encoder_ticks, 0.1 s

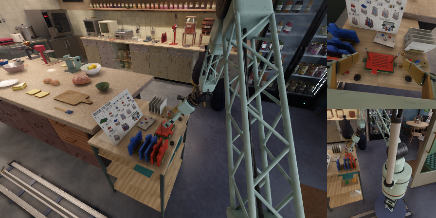R joints 20 44 116 83 36 32, 805 -75 994, 39 48 -79, 78 -63 1, 165. Torso joints 222. Base. Head -16 37. Camera 63 186 1666, 77 -23 -60, -28 -96 0
2278,2547,3372,2991,2457,2415,165,222,0,0,2048,1862,2467

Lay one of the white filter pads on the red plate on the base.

2255,2540,3360,2984,2451,2449,165,222,0,0,2048,1863,2467
